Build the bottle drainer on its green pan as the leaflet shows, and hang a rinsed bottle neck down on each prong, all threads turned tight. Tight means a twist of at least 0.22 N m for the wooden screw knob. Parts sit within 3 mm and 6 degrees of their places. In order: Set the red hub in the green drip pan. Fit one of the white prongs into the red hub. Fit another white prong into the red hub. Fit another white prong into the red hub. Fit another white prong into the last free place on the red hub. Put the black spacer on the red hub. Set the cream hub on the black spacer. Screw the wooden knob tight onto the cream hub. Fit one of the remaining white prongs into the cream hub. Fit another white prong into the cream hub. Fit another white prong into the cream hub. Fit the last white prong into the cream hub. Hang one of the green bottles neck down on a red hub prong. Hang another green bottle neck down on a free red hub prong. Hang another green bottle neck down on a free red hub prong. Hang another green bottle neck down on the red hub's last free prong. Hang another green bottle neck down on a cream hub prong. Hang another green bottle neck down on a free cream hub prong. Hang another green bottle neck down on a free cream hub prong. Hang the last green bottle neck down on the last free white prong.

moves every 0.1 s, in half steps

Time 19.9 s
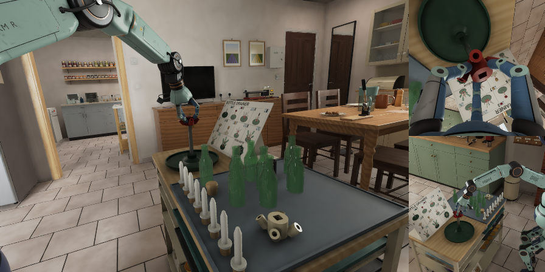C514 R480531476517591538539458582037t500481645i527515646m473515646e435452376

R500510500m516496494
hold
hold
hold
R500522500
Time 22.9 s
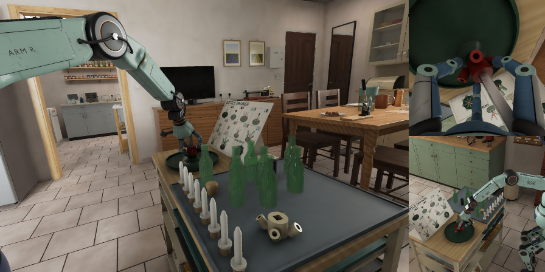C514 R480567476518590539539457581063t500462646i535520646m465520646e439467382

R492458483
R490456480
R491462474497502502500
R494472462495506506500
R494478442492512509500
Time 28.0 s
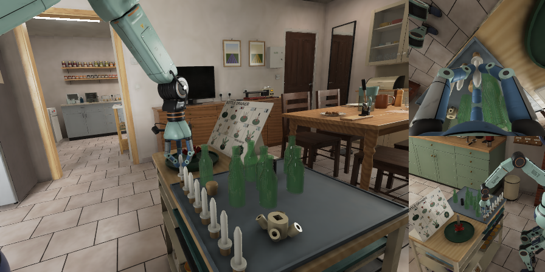C514 R477561414501600500579499561008t500489646i510506646m489507646e442439362

R486466538499498486500
R476464561500494480500
R463464578501494472500
R458468587502496466500
R457478592506498465500
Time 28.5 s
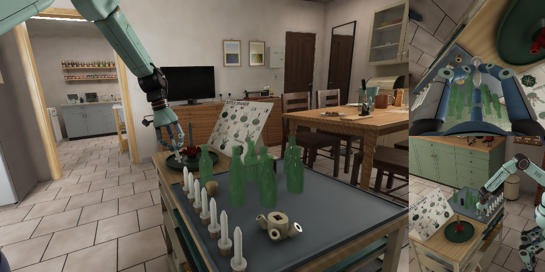C514 R469551434525597501575480563008t500489646i510506646m489507646e432438367

R459488591511498464500
R461492592515500466500
R463498593519500468500
R465502594523500470500
R470504590524500472500
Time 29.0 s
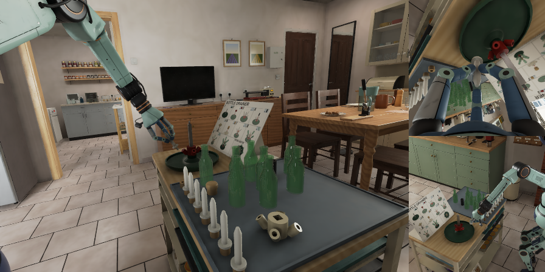C514 R459549460553584515564449557008t500489646i510506646m489507646e419446379

R481508574522502479500
R491510554518502487500
R504518532510500493500
R515522514
R514516502502500499500
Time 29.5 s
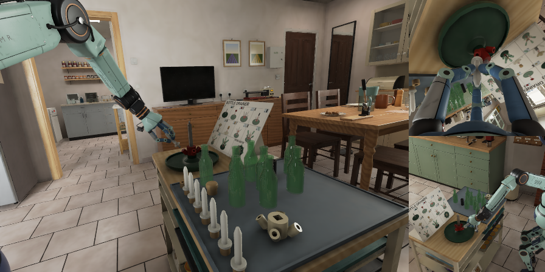C514 R459553471560577522560438551008t500489646i510506646m489507646e416455386

hold
R500500500
hold
hold
R503504500
R505508504
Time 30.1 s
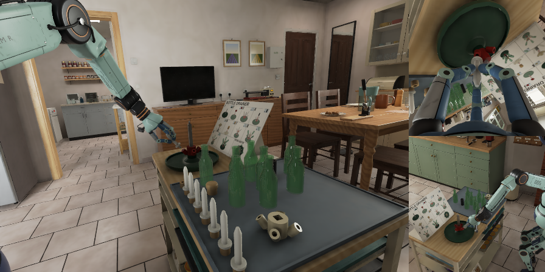C514 R460554471560576523560438551008t500489646i510506646m489507646e416456386

R506508505
R505508504501500502500
R507510502
R507510502
R505508504
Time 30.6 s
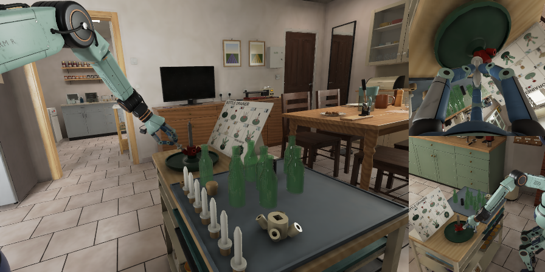C514 R462556472560577523560438550008t500489646i510506646m489507646e417458387

R505508504
R508508504
R508508504
R507508502
R507510502
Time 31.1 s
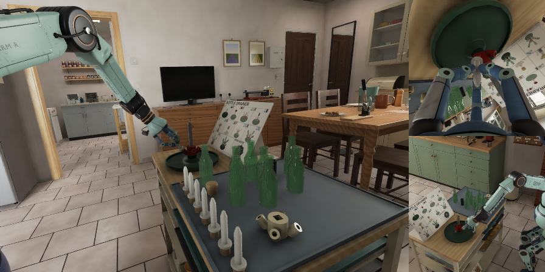C514 R463558473560577523560438550008t500489646i510506646m489507646e418461388

R507510502
R507508502
R505506504
R504506502
R500500500
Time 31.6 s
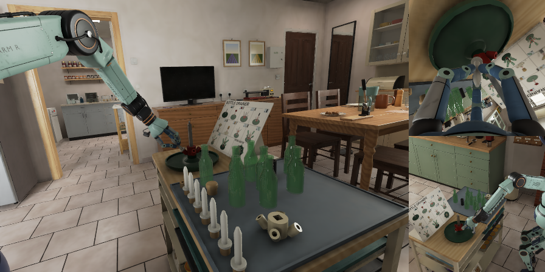C514 R464560473560577523560438550008t500489646i510506646m489506646e418463388

R502500499
hold
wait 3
Rt500512494i484492491m516490490
Rt500505497i493496496m507496496
R502502499t500499500i501500500m499500500
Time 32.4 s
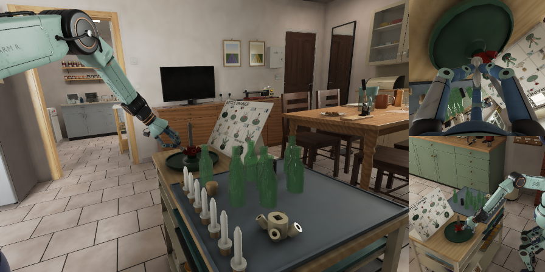C514 R464560473560577523560438550008t500488646i511506646m489507646e418462388

Rt500497500i502501500m498501500
Rt500496500i504502500m496502500
Rt500486500i512507500m488507500
Ri512508500
Ri508505500m493504500
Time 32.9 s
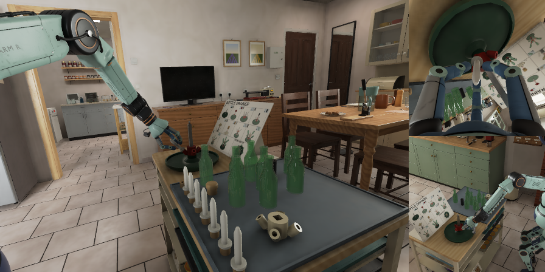C514 R465560473560577523560438550032t500476646i521511646m479512646e419462388

Ri503502501
hold
R498498501
R490488497t500500501
R480474493
R473466490
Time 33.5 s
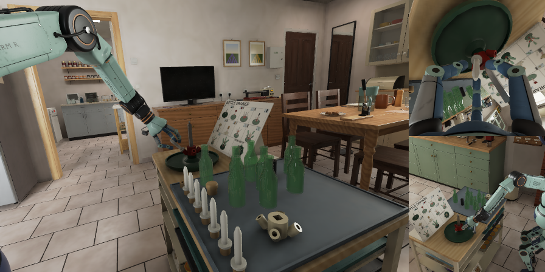C514 R462557472560577523560438550038t500473647i524513647m477513646e417459387

R473466488
R483468480497500502500
R497472472495500504500
R511470454489500508500
R518466434484500515500
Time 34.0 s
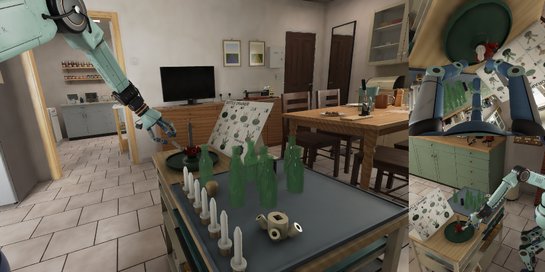C514 R459549465557579520562442553038t500473647i524513647m477513646e417449382

R524466419481498522500
R530472410480498527500
R533480408480498530500
R535488406482498533500
R536500405485500534500
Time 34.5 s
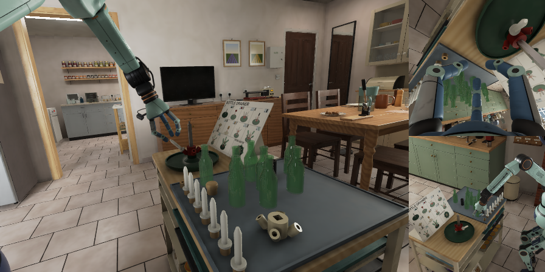C514 R467542440535593507571468562038t500473647i524513647m477513646e426435367

R537508407490500533500
R539514406492502533500
R542520406497502532500
R540522410498502527500
R539522413500504523500
